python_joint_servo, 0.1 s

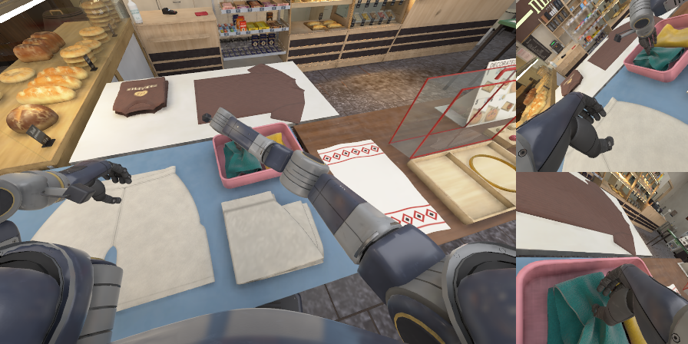R joints -24 71 -55 24 16 -76 78, 653 72 54, -2 1 -100, 88 -48 -2, 24, tips 15 28 124, 21 66 125, 4 66 125, -12 66 121, -27 68 109. L joints 104 51 -56 131 68 -96 5, 334 367 213, 8 0 -100, -100 0 -8, 40, tips 15 -19 124, 21 -74 126, 4 -74 125, -13 -75 122, -27 -77 110. Torso joints 602. Base. Head 0 54. Camera 106 2 613, 58 0 -81, 0 -100 0
right.servo_j([-0.424, 1.241, -0.960, 0.422, 0.275, -1.333, 1.366])
right.gripper.move(0.024)
right.move_thumb(0.015, 0.028, 0.124)
right.move_index(0.021, 0.066, 0.125)
right.move_middle(0.004, 0.066, 0.125)
right.move_ring(-0.012, 0.066, 0.121)
right.move_little(-0.027, 0.068, 0.109)
left.servo_j([1.817, 0.886, -0.976, 2.292, 1.194, -1.684, 0.088])
left.gripper.move(0.040)
left.move_thumb(0.015, -0.019, 0.124)
left.move_index(0.021, -0.074, 0.126)
left.move_middle(0.004, -0.074, 0.125)
left.move_ring(-0.013, -0.075, 0.122)
left.move_little(-0.027, -0.077, 0.110)
torso.move(0.602)
base.move(0.000, 0.000, 0.000)
head.move(0.001, 0.948)

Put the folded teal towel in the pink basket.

right.servo_j([-0.444, 1.226, -0.959, 0.374, 0.266, -1.286, 1.378])
right.move_thumb(0.015, 0.027, 0.125)
right.move_ring(-0.012, 0.067, 0.121)
left.servo_j([1.817, 0.885, -0.976, 2.292, 1.194, -1.684, 0.088])
left.move_thumb(0.015, -0.020, 0.124)
left.move_middle(0.004, -0.074, 0.126)
